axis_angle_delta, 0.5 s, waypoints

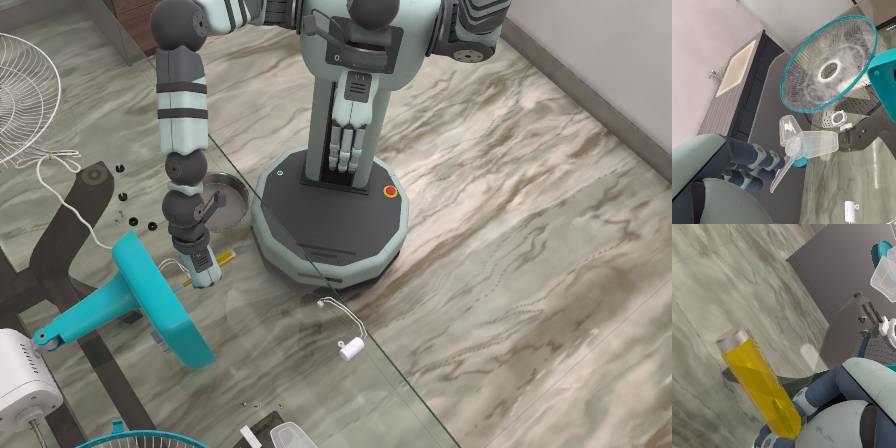R 580 -240 54, -15 -29 -95, 70 65 -31, 0, tips 14 33 103, 15 40 103, 5 39 52, -9 36 47. L 484 -18 423, 0 0 -100, -100 0 0, 81, tips 13 10 103, 18 -89 104, 3 -89 105, -11 -90 102. Camera 1059 -27 1133, -51 3 -86, -13 99 11

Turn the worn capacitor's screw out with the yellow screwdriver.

right position: 0.4 0.1 -0.1; rotation: 0.70 -0.70 -0.12 22.2; thumb: 0.3 2.8 -1.5; index: 0.4 -2.0 -1.3; middle: 0.0 -0.2 0.1; ring: 0.0 0.0 0.0
left position: 0.0 -0.1 0.0
